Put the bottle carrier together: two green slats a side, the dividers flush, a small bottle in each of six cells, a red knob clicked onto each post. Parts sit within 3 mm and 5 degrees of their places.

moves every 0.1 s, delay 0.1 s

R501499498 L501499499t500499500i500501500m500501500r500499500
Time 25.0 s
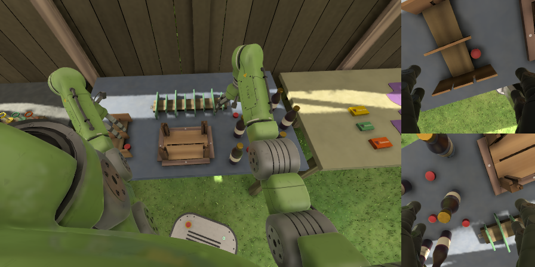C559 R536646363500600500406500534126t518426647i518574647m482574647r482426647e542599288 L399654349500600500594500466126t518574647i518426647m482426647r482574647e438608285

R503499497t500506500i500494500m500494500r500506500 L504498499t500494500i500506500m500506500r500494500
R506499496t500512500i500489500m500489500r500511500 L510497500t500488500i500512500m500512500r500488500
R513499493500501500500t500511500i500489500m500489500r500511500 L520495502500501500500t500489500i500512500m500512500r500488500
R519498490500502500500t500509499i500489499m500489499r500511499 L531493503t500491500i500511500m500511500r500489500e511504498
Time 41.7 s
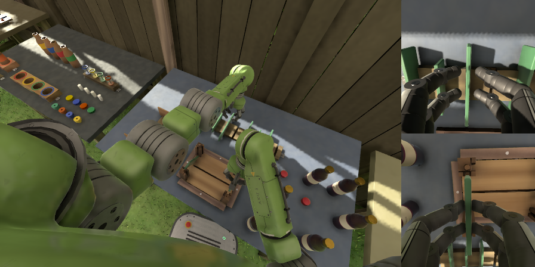C559 R532660296500600500415500552002t518492646i518509646m482509646r482491645e547620224 L540679383499600499586500448019t518517646i518482646m482483647r482517646e499592323

L498500499501500499500
hold
hold
hold
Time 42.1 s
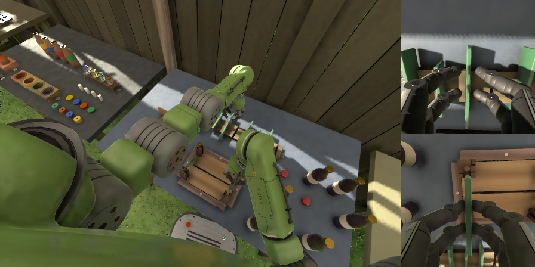C559 R532660296499600500415499552002t518492646i518509646m482509646r482491645e548620224 L540679384500600500586500448019t518517646i518482646m482483647r482517646e499593323

R500506500497499502500 L497502495
R500512500494498503500 L494506490
R500514500495499503500 L490512482
R500513500 L487515477500501500500e485534476
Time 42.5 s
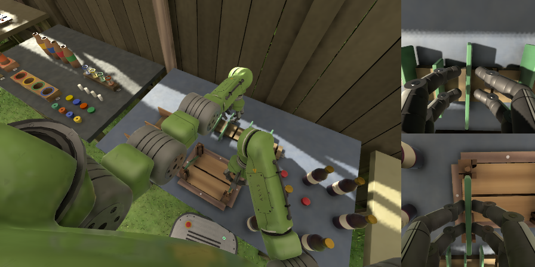C559 R532664296496600494414499551002t518492646i518509646m482509646r482491645e547620226 L538682381500600500586500448019t518517646i518482646m482483647r482517646e496599319

R501509501 L487516478e486530478
R500508501 L491514483t500497500i500502500m500503500r500498500
R499515499504500498500 L495512491500500500500t500495500i500504500m500506500r500495500
R498526497507500496500 L498510496
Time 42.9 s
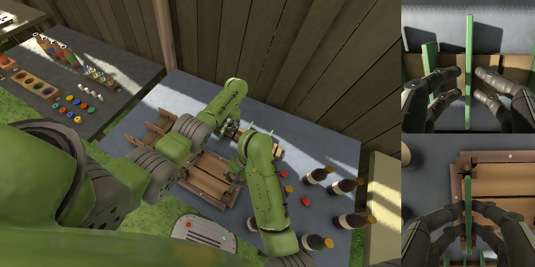C559 R533670297497600496414499551002t518492646i518509646m482509646r482491645e548624225 L535689374500600500585500448015t518515647i518484646m482485647r482516647e492609312

R499537497 L499505500t500495500i500504500m500506500r500495500
R499541498 Lt500495500i500504500m500506500r500495500
R499535499 L499500499t500495500i500504500m500506500r500495500
R499524499t500517491i500475486m500476487r500523488 Lt500501500i500504500m500501499r500499500
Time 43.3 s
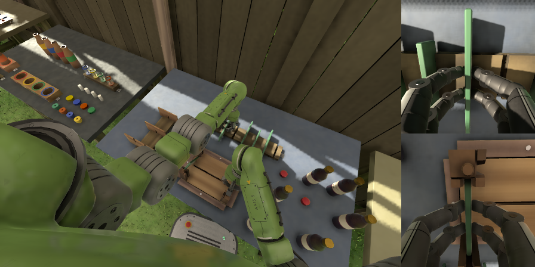C559 R532685297499600500414499551002t518492646i518509646m482509646r482491645e548631221 L534690374500600500585500448006t518510647i518488646m482490648r482511647e492609312

R499511499t500506498i500491497m500491497r500508497 Li500502500
R500502499501500499500t500499500i500501500m500501500r500499500 Lt500490496i500512495m500515493r500486494
Rt500499500r500499500 Lt500480491i500522488m500527486r500474486
Rt500498500i500502500m500502500r500499500 Lt500474486i500530481m500535479r500466479
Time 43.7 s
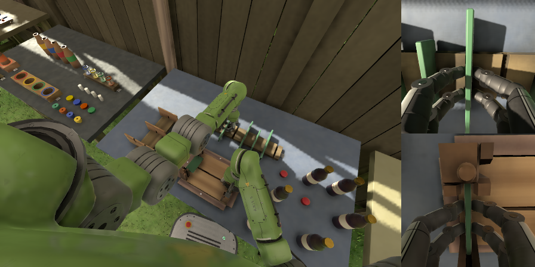C559 R532688297500600501414500551006t518490646i518511646m482511646r482489646e548632221 L534690374500600500585500448003t518509647i518490646m482491647r482510647e492609313

Rt500498500i500502500m500502500r500498500 Li500530481
Rt500495500i500505500m500505500r500495500 Lt500477487
R499499499t500495500m500505500r500494500 L499498499
R499491499r500496500 L499492499
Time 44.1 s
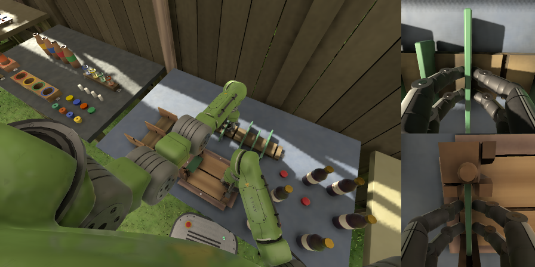C559 R532688296500600501414500551014t518485647i518515646m482515646r482485646e548632221 L534690374500600500585500448002t518508646i518491646m482492646r482509646e492609312

R499482499t500498500 L499483499
R501466501 L499470499
R502454504 L498460497500501500500
R508449513 L494451491500505500500
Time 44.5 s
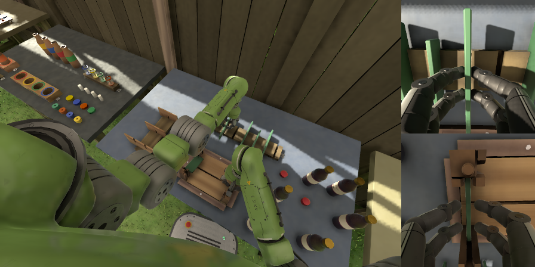C559 R533676297500600501414499551017t518483647i518516646m482517646r482484646e548628222 L534680374500600500585500447002t518508646i518491646m482492646r482509646e490608310

R515453523e497487516 L490449484500509500500e490497486
R522466535 L484457477500514500500
R527481544 L480470471499518501500
R530496548 L477485468499520501500
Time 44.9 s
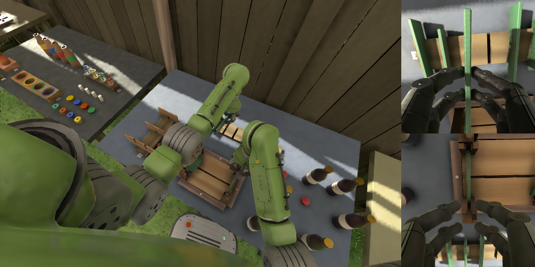C559 R542662310500600501414499551017t518483647i518516646m482517646r482484646e547622237 L528663366500600501574500433002t518508646i518491646m482492646r482509646e484609302

R531505549500501499500 L478493467499520501500
R531509549 L478499466499520501500
R531509548 L479500466499521501500
R531510548 L480500466499521500500
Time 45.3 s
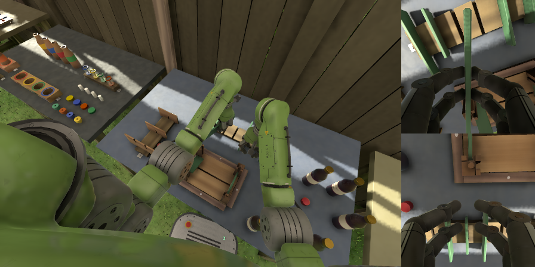C559 R555665330500600499414500551017t518483647i518516646m482517646r482484646e550621256 L519661352500600501552501415002t518508646i518491646m482492646r482509646e476614289

R531512548e512486544 L482500465499520500500e483513473
R527521542501501500500e512487538 L483501464499520501500
R522530534 L484501463499521501500
R513532521 L486501462499521501500m500533481
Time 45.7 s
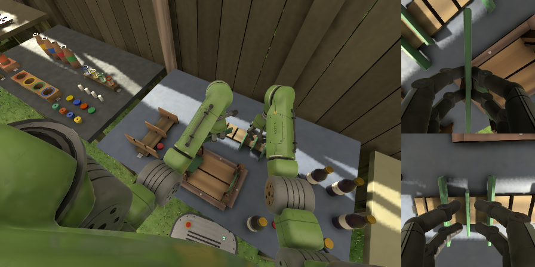C559 R567673347500600498415501552017t518483647i518516646m482517646r482484646e555616272 L512661339500600502526501403002t518508646i518491646m482492646r482509646e468619277

R505525509 L488500462499520501500
R500516501502500499500 L489501462499520501500e483500473
L490500461499520500500e482498473
R499500499 L492500460499521500500
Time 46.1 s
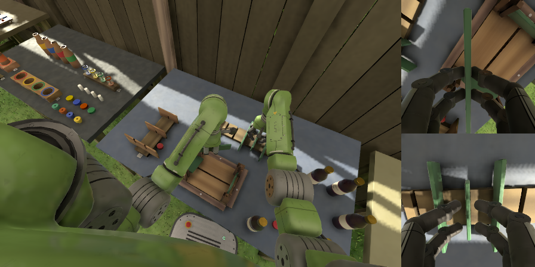C559 R568680350500600500415500552017t518483647i518516646m482517646r482484646e555618274 L507661324501600502498502400002t518508646i518491646m482492647r482509646e460620265

L493501460499521500500
L494501462499520501500
L494501462499520501500
L495500461499520500500
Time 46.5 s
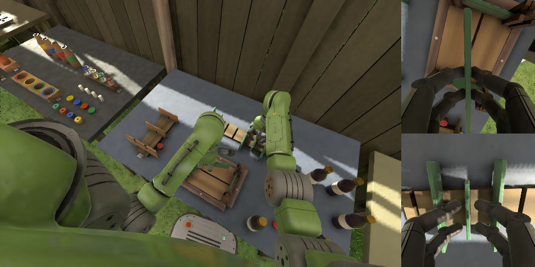C559 R568681350500600500415500552017t518483647i518516646m482517646r482484646e555619274 L504662308500600501469501405002t518508646i518491646m482492647r482509646e451620255

L495500462499519500500e480502484
L496500470499515500500e484503489
Re500501501 L497501479499510500500e490503494
L498500490499505500500
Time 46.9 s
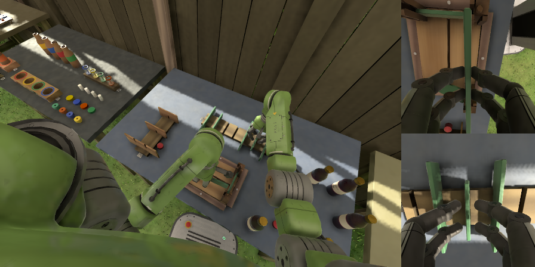C559 R568679350500600500415500552017t518483647i518516646m482517646r482484646e556618274 L503660297501600501450501414002t518508646i518491646m482492647r482509646e444620251

hold
L500500498
hold
R500500499 L500501498
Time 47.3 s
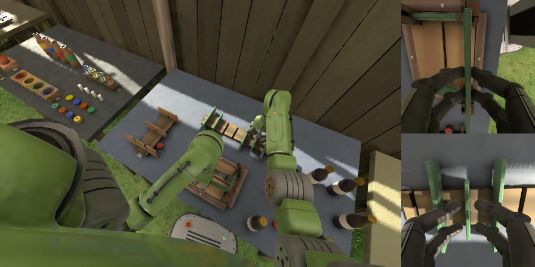C559 R568680350500600500415500552017t518483647i518516646m482517646r482484646e555618274 L502660295501600500448501414002t518508646i518491646m482492647r482509646e444620250

R501504501 L500505499499501498500
R503510503 L500511499498503497500
R504517505 L500514499498503497500
R505520506t500502500i500498500m500499500r500501500 L500513499
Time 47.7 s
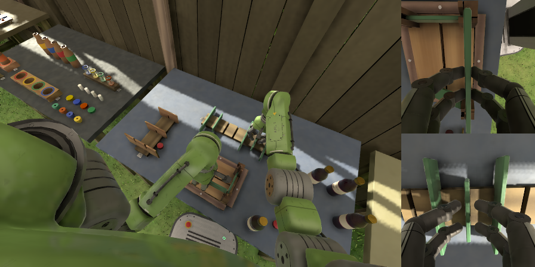C559 R569684352500600500415500552017t518483647i518516646m482517646r482484646e556618276 L503664295504600498446500416002t518508646i518491646m482492647r482509646e443623249

R503518504t500505500i500495500m500496500r500504500 L499509500500500499500
R501513501 L498507500
R500507499t500505500i500495500m500496500r500504500 L499514499501500502500
Rt500505500i500495500m500496500r500504500 L501525498503500504500
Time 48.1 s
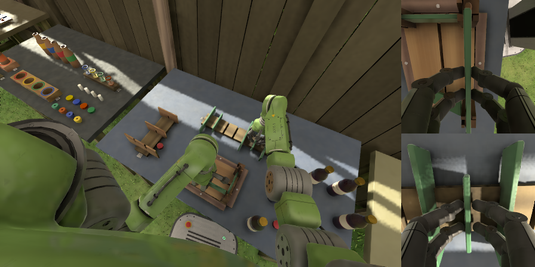C559 R570690353500600500415500552008t518488647i518512647m482513646r482487646e557619277 L502669295503600498446500416002t518508646i518491646m482492647r482509646e443625248

Rt500505500i500495500m500496500r500504500 L502536497
Rt500499500i500500499m500496500r500504500 L501542498501500501500
Rt500499499i500500499m500501500r500504500 L500536499
Rt500509496i500487495m500489496r500510496 L500525499t500481490i500525486m500527485r500473485
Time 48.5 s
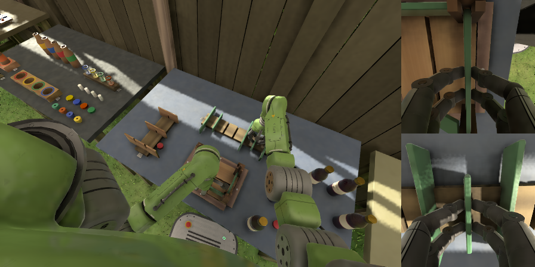C559 R570690353500600500415500552007t518489647i518512647m482511647r482490647e557619277 L503684295500600500446500416002t519508646i518490646m482492647r482509646e442631249

Rt500519492i500475488m500477488r500522488 L500512499t500493497i500510496m500511496r500489496
Rt500525487i500466480m500467480r500531480 L500503499t500501500i500499500m500499500r500501500
Lt500501500
Ri500466479 Lt500502500i500499500m500498500r500501500
